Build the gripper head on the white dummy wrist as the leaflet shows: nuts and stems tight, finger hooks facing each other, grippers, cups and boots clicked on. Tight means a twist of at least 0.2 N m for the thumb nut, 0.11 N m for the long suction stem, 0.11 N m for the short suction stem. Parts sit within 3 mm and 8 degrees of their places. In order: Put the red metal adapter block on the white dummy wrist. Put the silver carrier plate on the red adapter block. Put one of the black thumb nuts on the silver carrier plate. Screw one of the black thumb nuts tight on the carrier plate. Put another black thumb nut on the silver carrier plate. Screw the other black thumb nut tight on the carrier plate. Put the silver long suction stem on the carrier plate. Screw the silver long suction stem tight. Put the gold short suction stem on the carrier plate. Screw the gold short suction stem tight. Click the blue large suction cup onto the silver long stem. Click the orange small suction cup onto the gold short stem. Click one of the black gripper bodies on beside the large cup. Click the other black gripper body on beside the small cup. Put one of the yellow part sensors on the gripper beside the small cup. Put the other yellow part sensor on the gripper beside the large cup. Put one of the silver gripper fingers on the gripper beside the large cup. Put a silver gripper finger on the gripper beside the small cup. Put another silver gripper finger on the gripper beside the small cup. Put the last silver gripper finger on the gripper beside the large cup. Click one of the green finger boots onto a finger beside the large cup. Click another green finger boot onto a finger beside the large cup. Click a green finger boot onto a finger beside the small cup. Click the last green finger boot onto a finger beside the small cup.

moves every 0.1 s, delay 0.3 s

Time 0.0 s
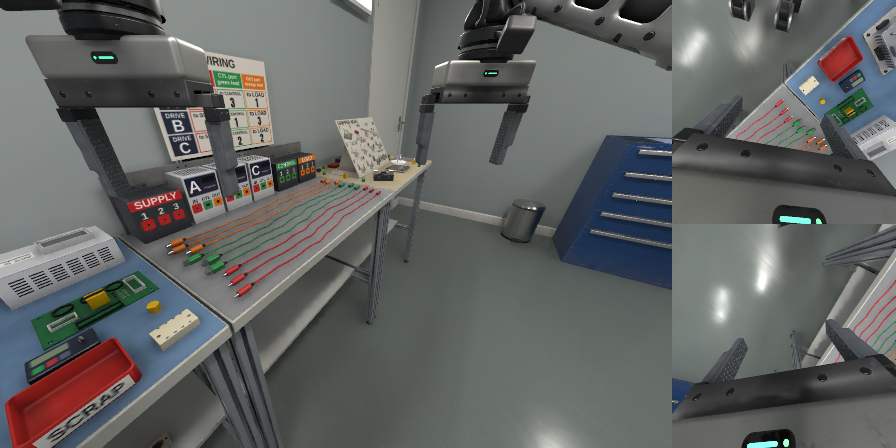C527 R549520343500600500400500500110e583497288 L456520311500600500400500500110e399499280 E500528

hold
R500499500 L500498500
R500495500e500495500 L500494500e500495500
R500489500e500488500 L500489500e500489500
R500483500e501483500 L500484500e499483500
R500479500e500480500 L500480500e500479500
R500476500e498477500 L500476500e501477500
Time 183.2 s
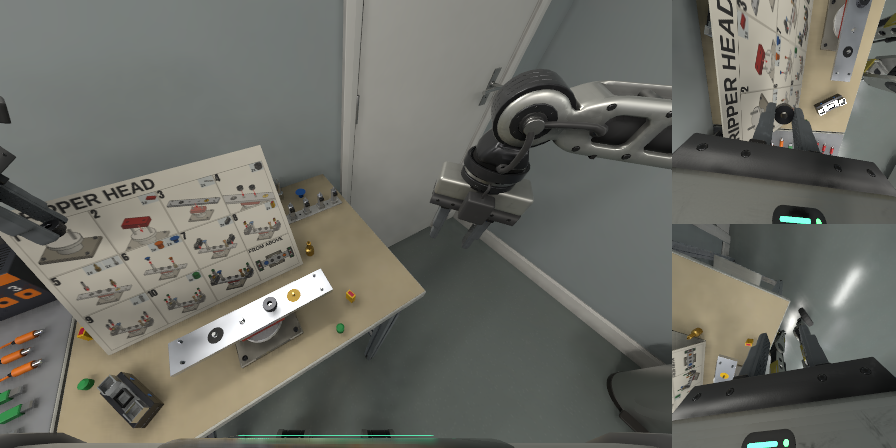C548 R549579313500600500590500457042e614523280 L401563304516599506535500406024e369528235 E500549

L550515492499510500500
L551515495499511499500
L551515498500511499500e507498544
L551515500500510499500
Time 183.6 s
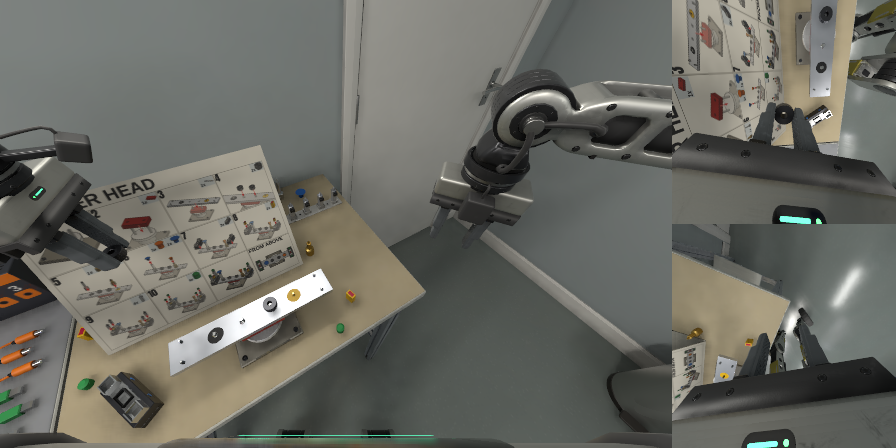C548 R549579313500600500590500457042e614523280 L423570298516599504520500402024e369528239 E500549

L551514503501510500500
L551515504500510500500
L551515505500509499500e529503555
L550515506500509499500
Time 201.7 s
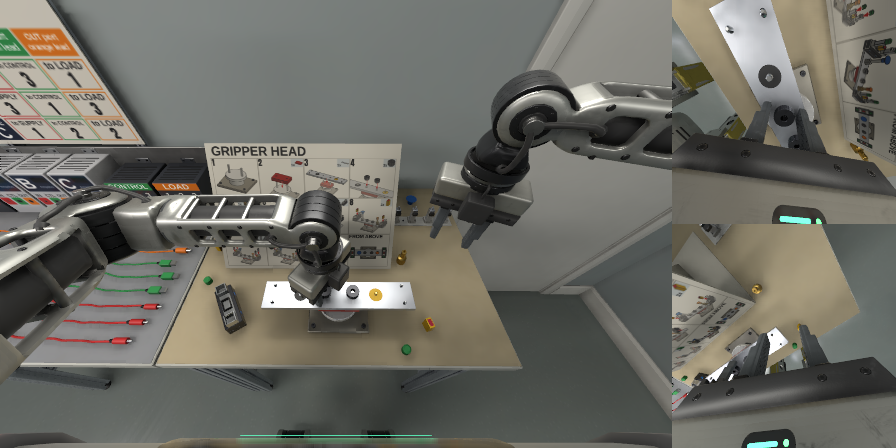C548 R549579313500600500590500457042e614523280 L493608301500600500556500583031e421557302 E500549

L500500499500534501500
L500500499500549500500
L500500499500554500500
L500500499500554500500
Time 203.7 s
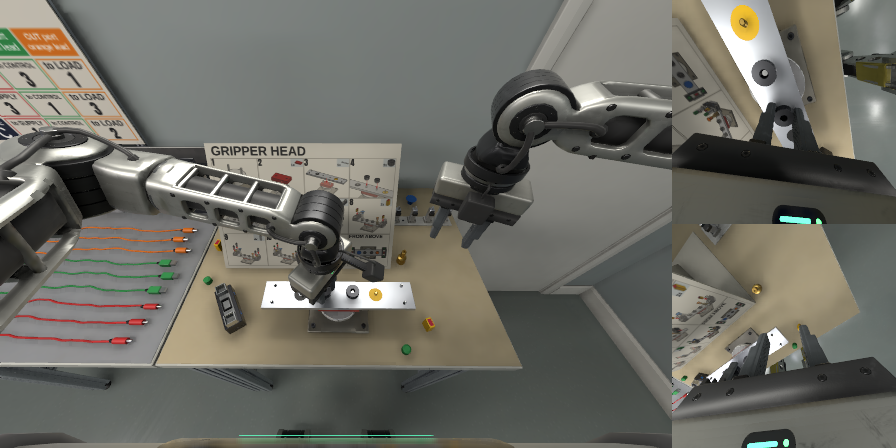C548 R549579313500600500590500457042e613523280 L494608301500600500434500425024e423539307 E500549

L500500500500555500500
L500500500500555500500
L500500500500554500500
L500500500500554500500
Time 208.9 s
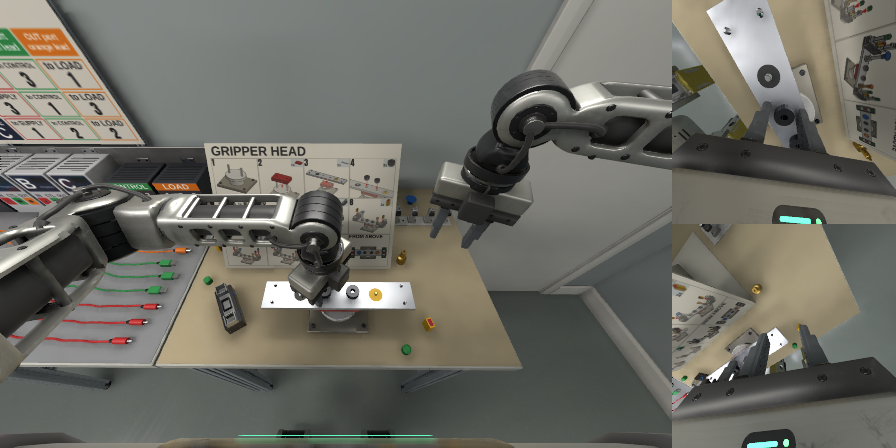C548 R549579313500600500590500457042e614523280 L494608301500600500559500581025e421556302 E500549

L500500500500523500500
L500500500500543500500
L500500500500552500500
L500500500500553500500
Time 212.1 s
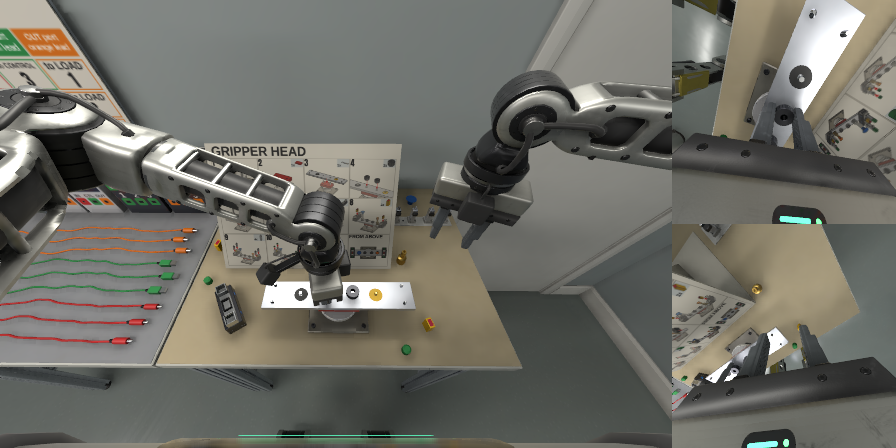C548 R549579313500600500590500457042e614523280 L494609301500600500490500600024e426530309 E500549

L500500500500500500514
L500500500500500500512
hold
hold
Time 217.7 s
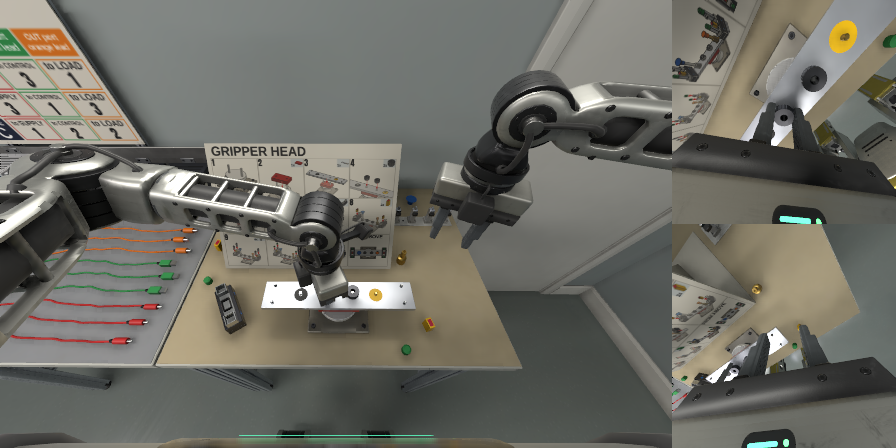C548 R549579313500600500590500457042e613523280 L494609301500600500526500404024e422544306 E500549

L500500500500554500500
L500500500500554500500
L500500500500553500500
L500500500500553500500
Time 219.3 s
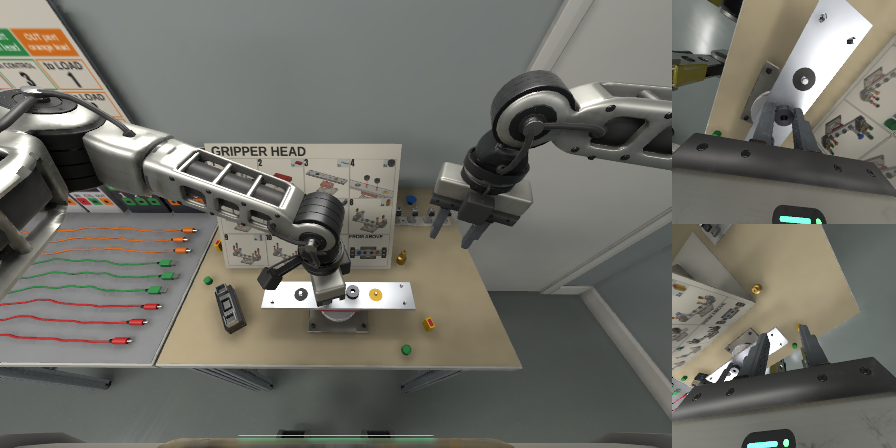C548 R549579313500600500590500457042e613523280 L493609301500600500482500598024e426530309 E500549

hold
L500500500500500500515
L500500500500500500512
hold
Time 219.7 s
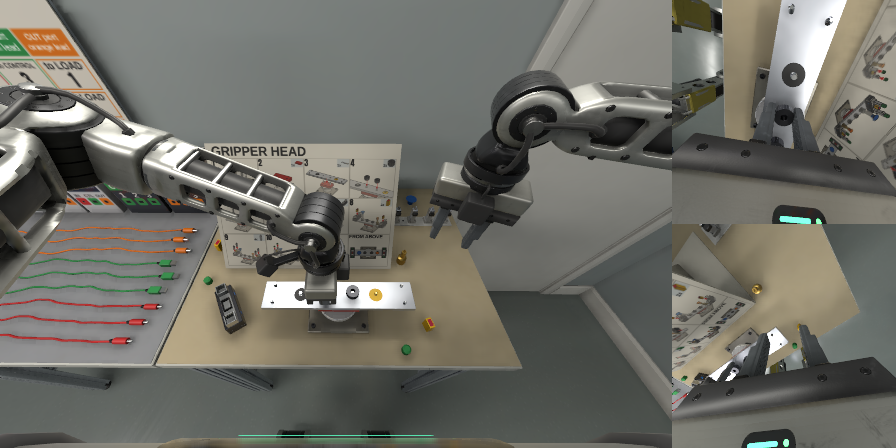C548 R549579313500600500590500457042e614523280 L494609301500600500501500600024e426529309 E500549

hold
L500500500500496500500
L500500500500479500500
L500500500500461500500
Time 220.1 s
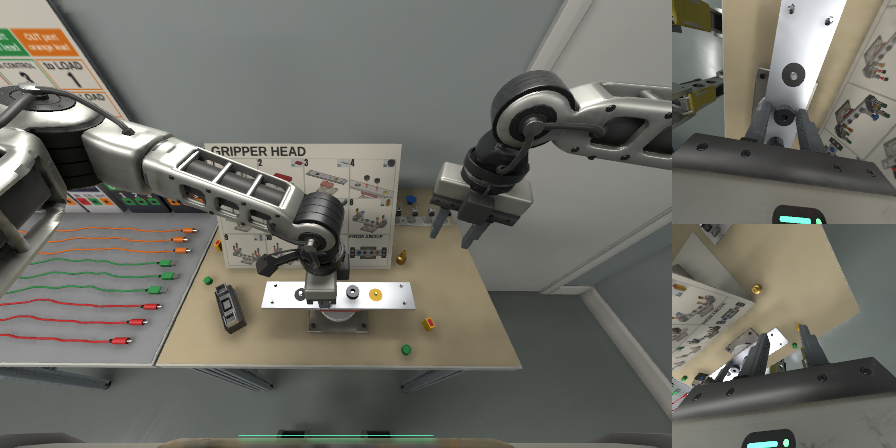C548 R549579313500600500590500457042e614523280 L494609301500600500501500600036e426529309 E500549

L500500500500452500500
L500500500500450500500e500502500
L500500500500449500500
L500500500500450500500
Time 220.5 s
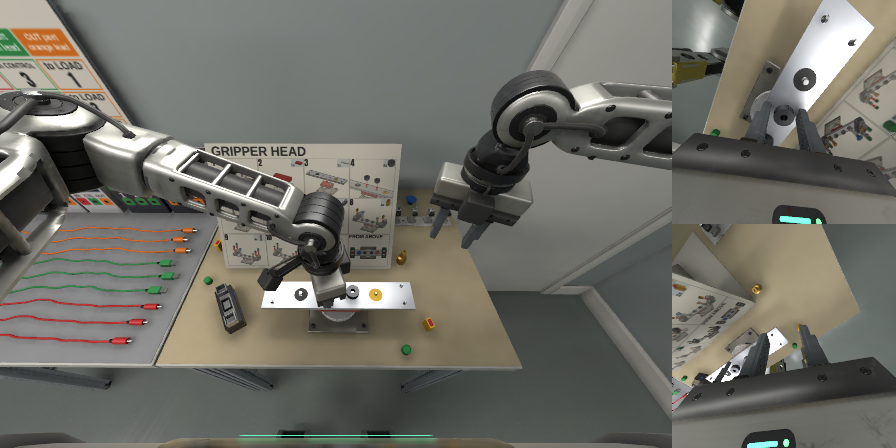C548 R549579313500600500590500457042e614523280 L494609301500600500462500593036e426530309 E500549

L500500500500450500500
L500500500500450500500
L500500500500450500500
L500500500500450500500
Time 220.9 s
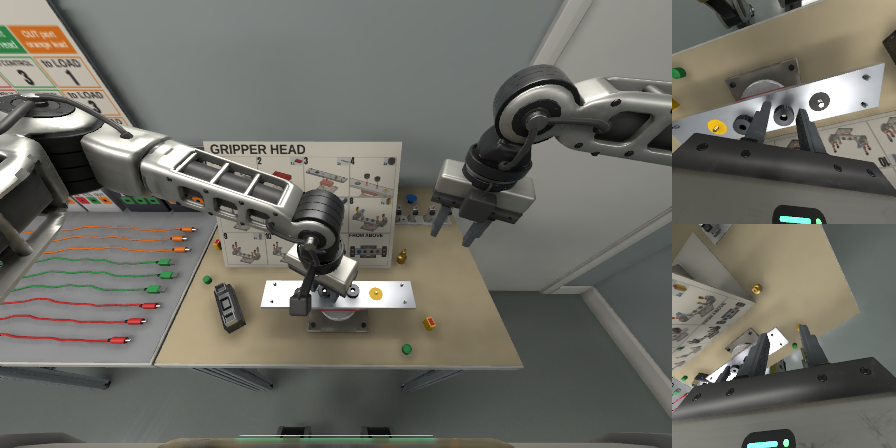C548 R549578313500600500590500457042e614523280 L493608301500600500409500541036e425531309 E500549

L500500500500450500500
L500500500500449500500
L500500500500449500500
L500500500500450500500
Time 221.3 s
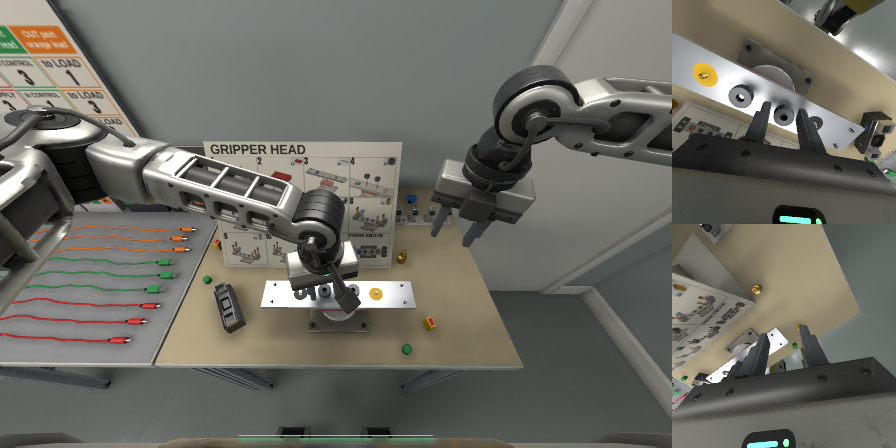C548 R549578313500600500590500457042e614523280 L494608301500600500405500468036e424534308 E500549

L500501500500450500500
L500500500500450500500
L500500500500450500500
L500500500500450500500
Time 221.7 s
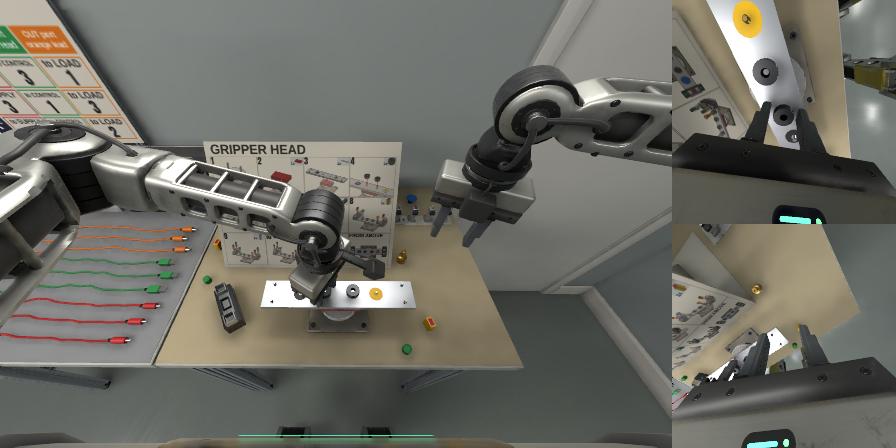C548 R549578313500600500590500457042e614523280 L494608301500600500453500412036e423538308 E500549

L500500500500450500500
L500500500500453500500
L500500500500471500500
L500500500501490500500
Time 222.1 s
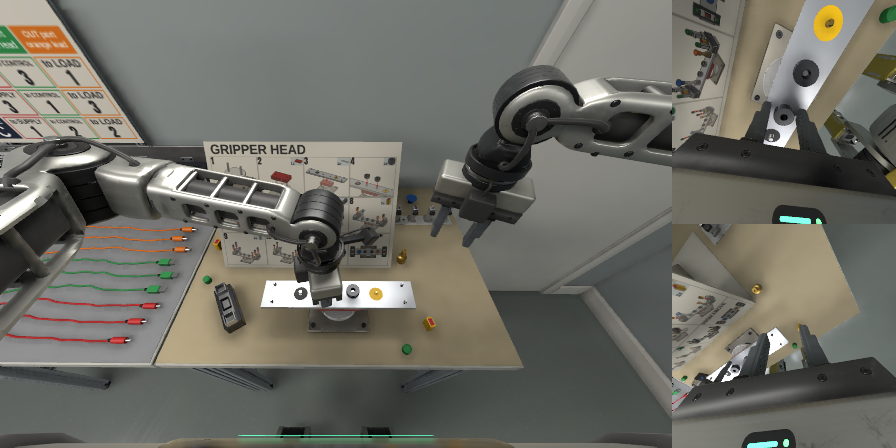C548 R549578313500600500590500457042e613523280 L493608301500600500526500404036e422542307 E500549

hold
L500500500500500500464
L500500500
hold
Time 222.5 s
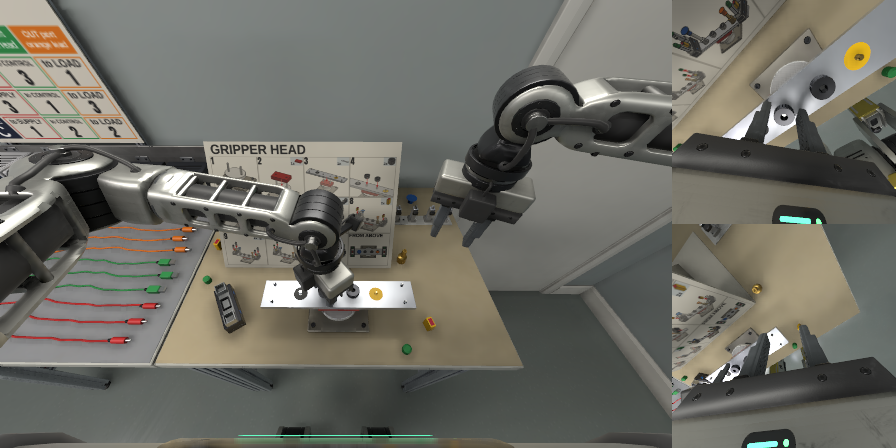C548 R549578313500600500590500457042e614523280 L493608301500600500559500419036e422544306 E500549

hold
L500500500500504500500
L500500500500522500500
L500500500500540500500e502490501
L500500500500549500500
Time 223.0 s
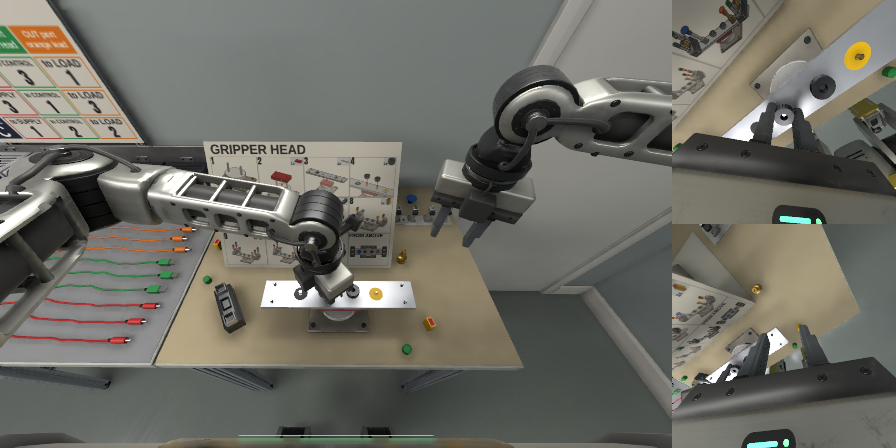C548 R549578313500600500590500457042e614523280 L493608301500600500559500419024e422544306 E500549

L500500500500551500500
L500500500500551500500
L500500500500551500500
L500500499500551500500
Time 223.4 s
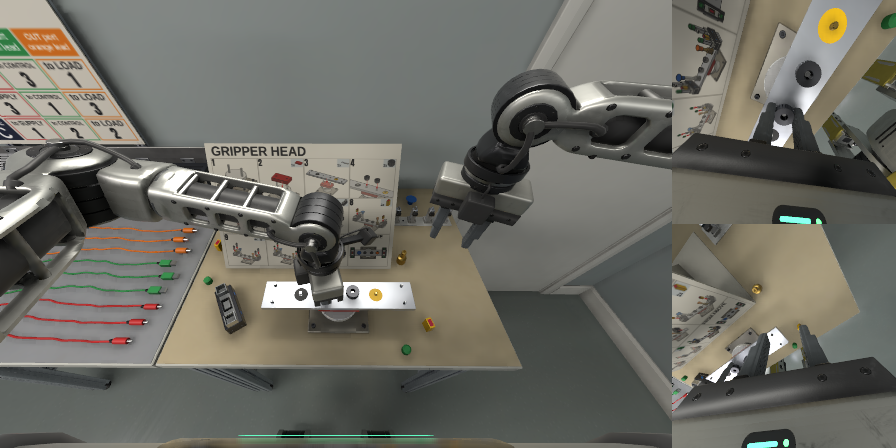C548 R549579313500600500590500457042e614523280 L493609301500600500512500401024e422542307 E500549

L500500499500551500500
L500500499500551500500
L500500499500551500500
L500500499500551500500
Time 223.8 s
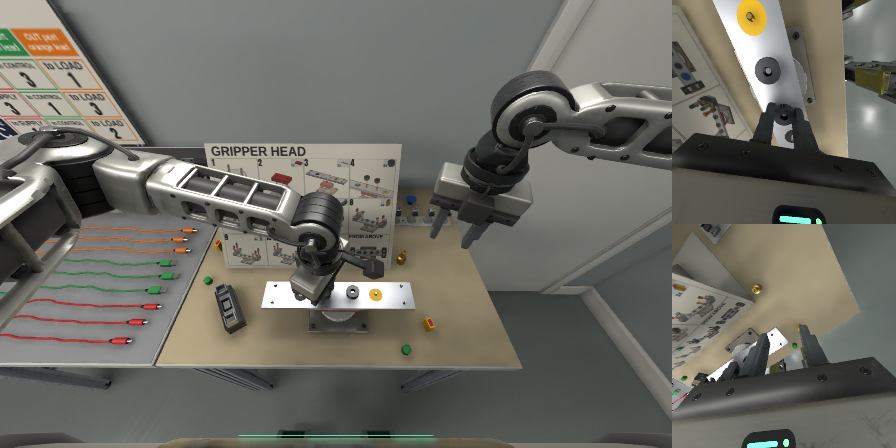C548 R549579313500600500590500457042e614523280 L493609301500600500440500420024e423539307 E500549

L500500499500551500500e504489502
L500500499500551500500
L500500499500551500500
L500500499500551500500
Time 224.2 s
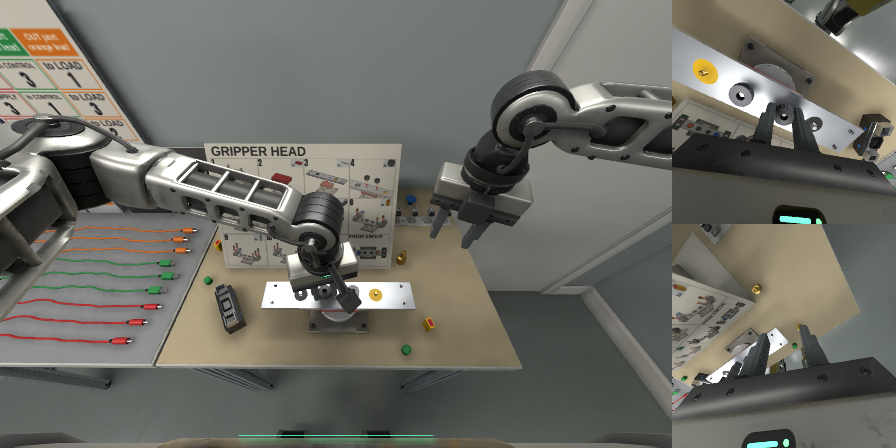C548 R549579313500600500590500457042e613523280 L494609301500600500401500484024e424536308 E500549

L500500499500548500500
L499500499500530500500
L499500499500511500500
hold
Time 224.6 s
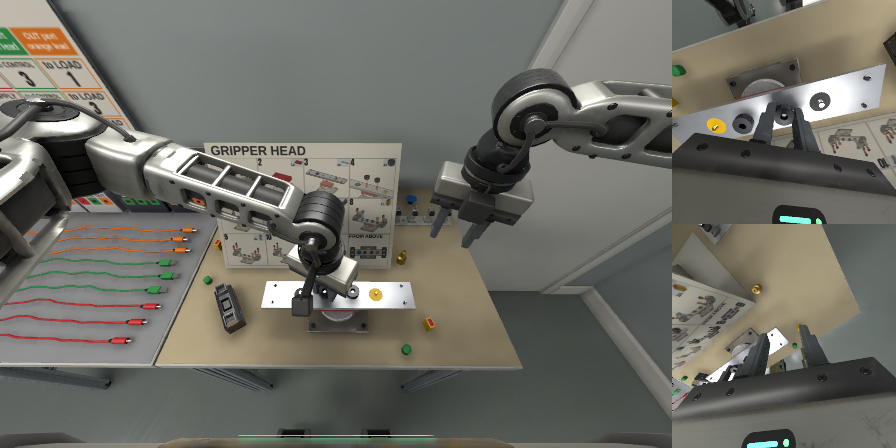C548 R549579313500600500590500457042e613523280 L494609301500600500417500556024e425532308 E500549

hold
L500500500500509500500
L500500500500515500500
L500500500500511500500
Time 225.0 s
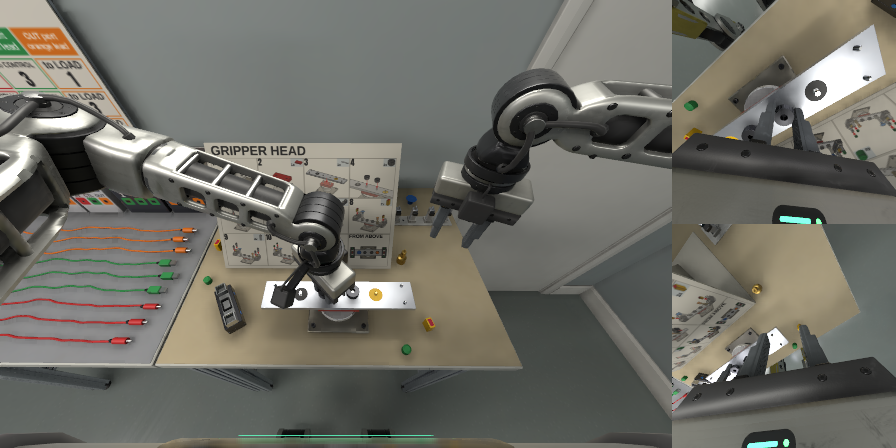C548 R549579313500600500590500457042e613523280 L494609301500600500435500576024e425531309 E500549

L500500500500505500500
hold
hold
L500500500500502500514
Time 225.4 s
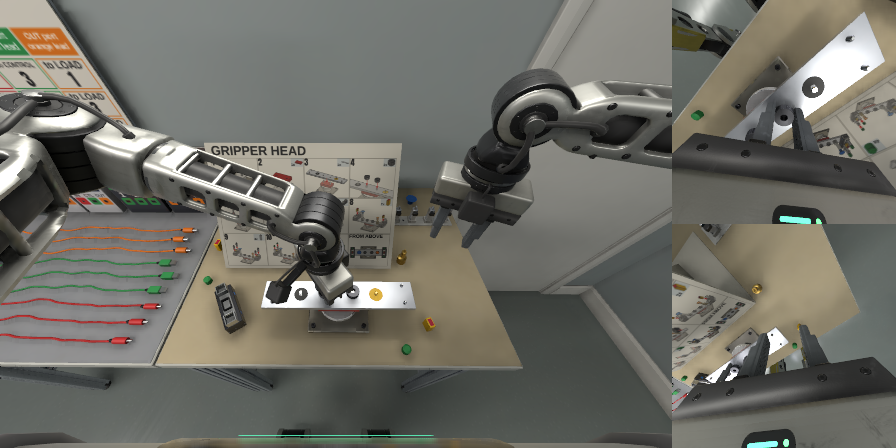C548 R549579313500600500590500457042e614523280 L494609301500600500445500583024e426531309 E500549

L500500500500502500510
hold
hold
hold
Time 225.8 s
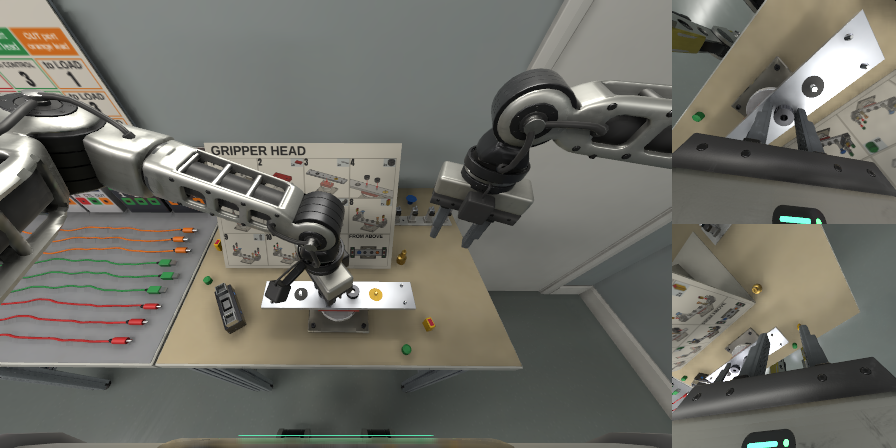C548 R549579313500600500590500457042e614523280 L494609301500600500446500584038e426531309 E500549

hold
R506502515502497499500 L498489500
R512507532504493498500 L495479500500498500500
R515512543506490498500 L489481500500489500500
R516514549508488497504 L483489499500479500500
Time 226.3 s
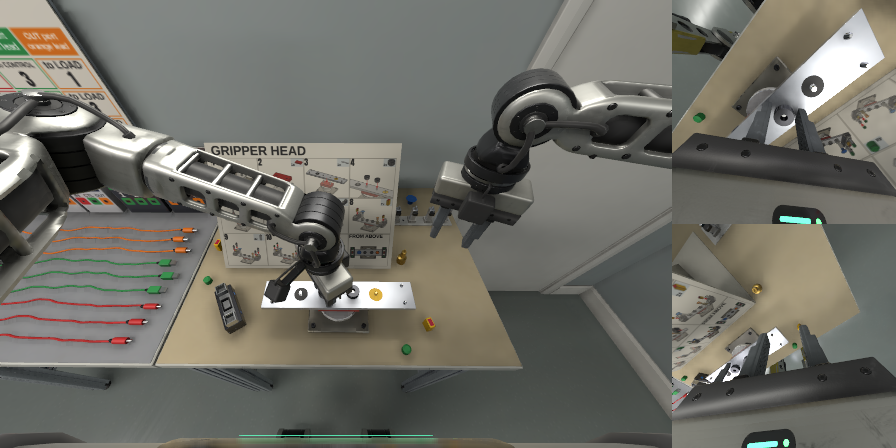C548 R550579313500600500590500457042e614523280 L493608301500600500447500585034e426531309 E500549

R517515551510486497500e495504507 L481494499500473500500
R515515552511484498497e495504507 L482495500500470500500
R510515554512483498500e492505509 L484497500500470500500
R503515555513483499500 L485498500500470500500e483498493
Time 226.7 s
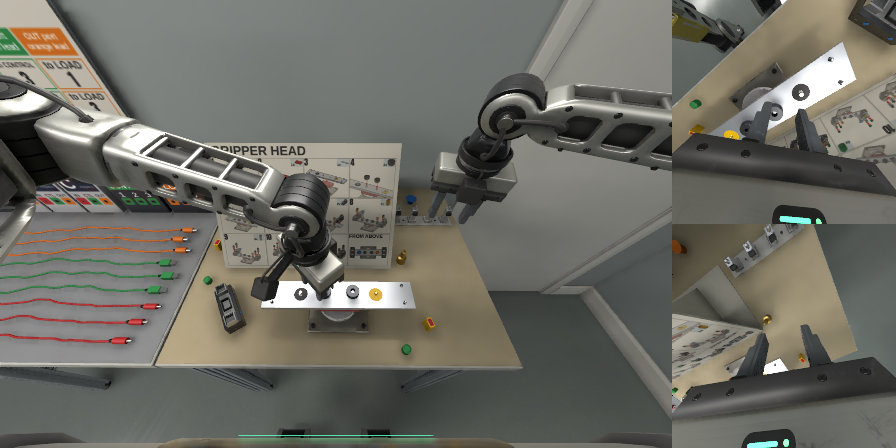C548 R556584333503599510596500472046e612525282 L488601301500600500430500571034e420527307 E500549

R495514555513483500500 L484498500500470500500e485497493
R489514553512483500500 L485498499500470500500e486498493
R484515552512484501500 L486500499499469500500
R480514552512485502500 L486499500499469500500
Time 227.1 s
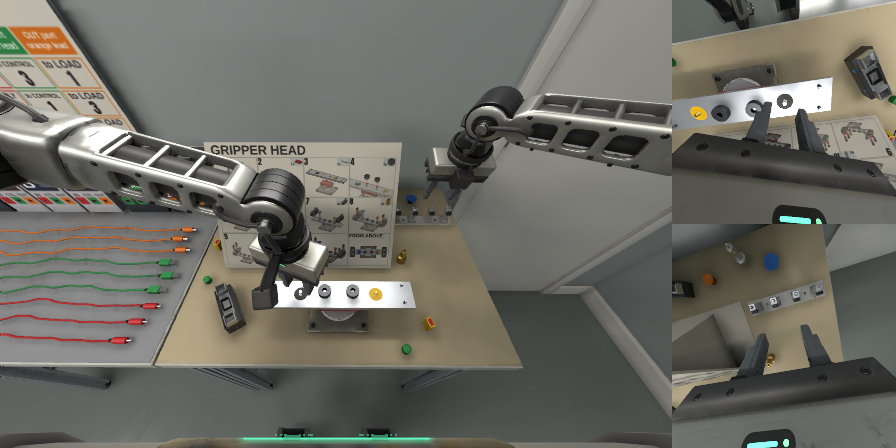C548 R560591356501596527600500497043e608528287 L481600301500600500406500533034e412526304 E500549

R478513549510486502500 L486499499500470500500
R479512545509488502500 L487499499500470500500
R483510536507491502500 L487499499500470500500
R487507526505495501500 L488499500500470501500
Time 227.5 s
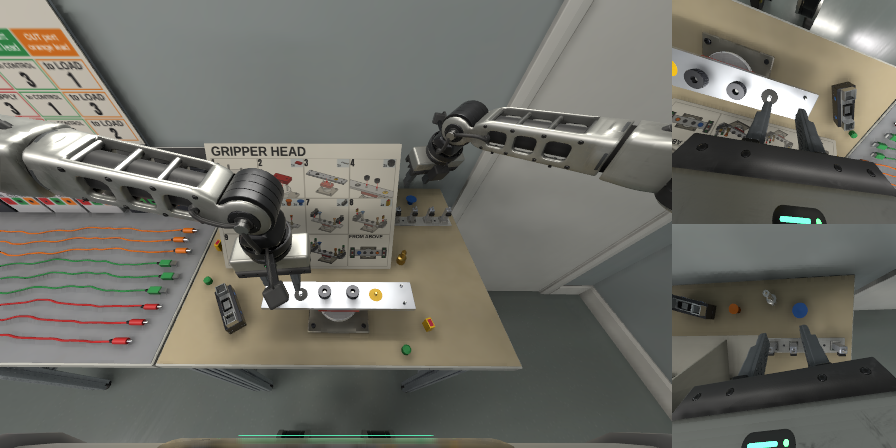C548 R553597378491591541598500520043e598533295 L475600301500600500401500487034e405526300 E500549

R493503514503498501500 L488499500500470500500e489498492
R497500505 L488499500500469500500
L488499500500469500500
L488499499500470500500
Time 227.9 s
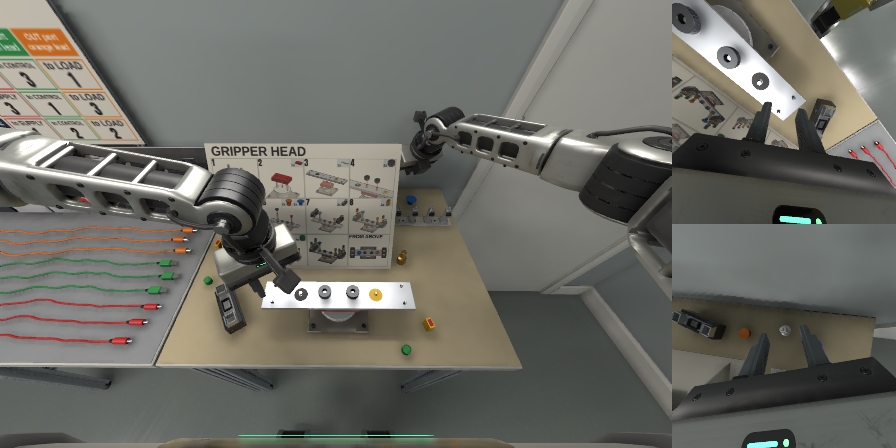C548 R547601392485587547595500531043e586539302 L469599300500600500416500445034e400527297 E500549

L488499499500470500500
L488499500500470500500
L489499500500470500500
L489500499500470500500
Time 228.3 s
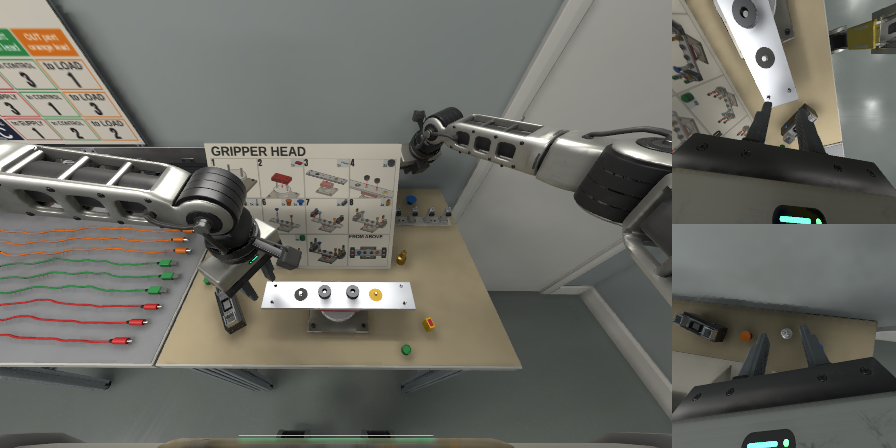C548 R546601392484587548595500531043e585539302 L464599300500600500450500413034e394527293 E500549

L489500499500470500500e491498491
L488499500499470500500
L489499500499469500500
L489499500500469500500
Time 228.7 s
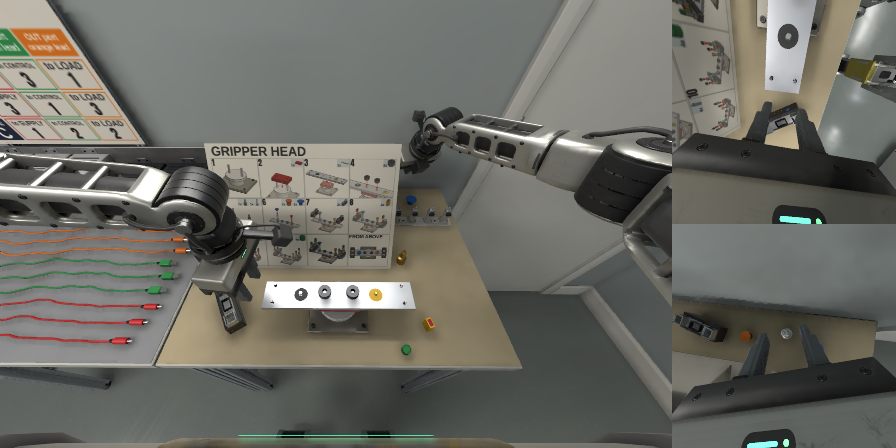C548 R546601392484586548595500531043e585539302 L459599300500600500493500400034e390529288 E500549

L489499499500470500500
L489500499500470500500
L489500500500470501500
L488499500500470501500
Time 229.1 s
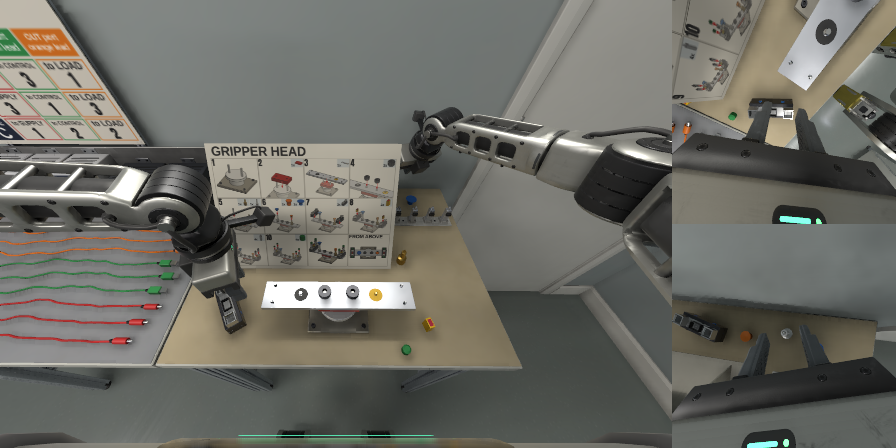C548 R546601392484586548595500531043e585539302 L454598300500600500539500408034e386528284 E500549

L488499500500470500500e492498489
L489499500500470500500e492498489
L489499500500470500500e493499489
L489500499500469500500
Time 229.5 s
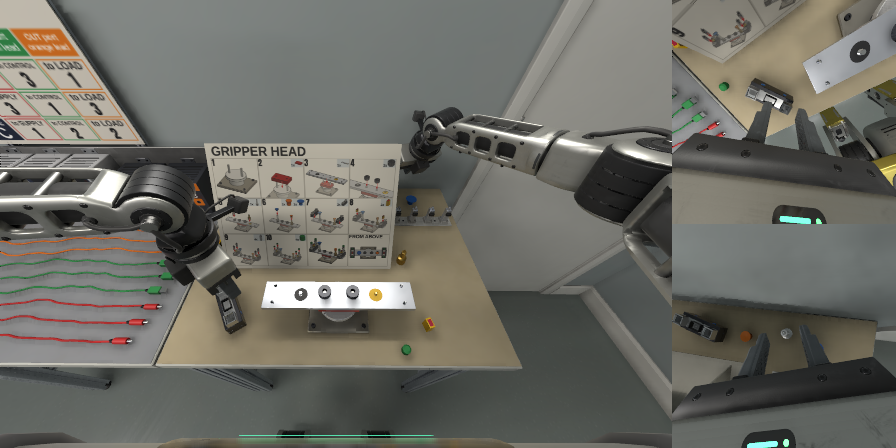C548 R546601392484586548595500531043e585539302 L449598300500600500575500434034e382529279 E500549

L488499499500469500500
L488499500500470500500
L489499500500470500500
L489499500500470500500
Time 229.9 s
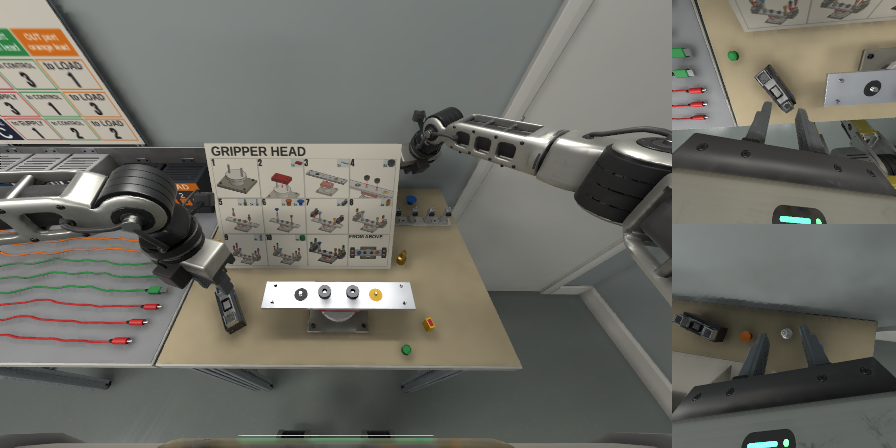C548 R546601392484586548595500531043e585539302 L444598300500600500597500475034e379529274 E500549

L488499499500470500500
L488500499500470500500
L488500500500470500500
L487499500500470501500
